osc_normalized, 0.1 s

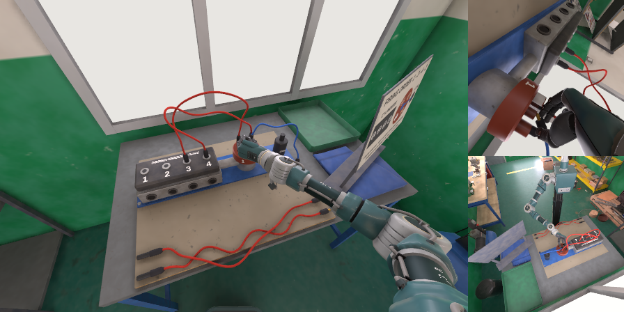R 681 -61 169, 98 -4 -19, 3 100 -4, 15, tips 15 25 125, 24 58 126, 6 54 126, -10 40 66, -21 39 60. Base. Camera 133 -4 681, 67 0 -74, -1 -100 0

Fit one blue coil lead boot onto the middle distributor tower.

[-0.001, 0.000, -0.004, 0.000, 0.000, 0.000, 1.00, 0.002, 0.013, -0.004, 0.001, -0.007, -0.002, 0.000, -0.006, -0.002, 0.000, 0.000, -0.006, 0.003, 0.000, -0.007, 0.000, 0.000, 0.000]
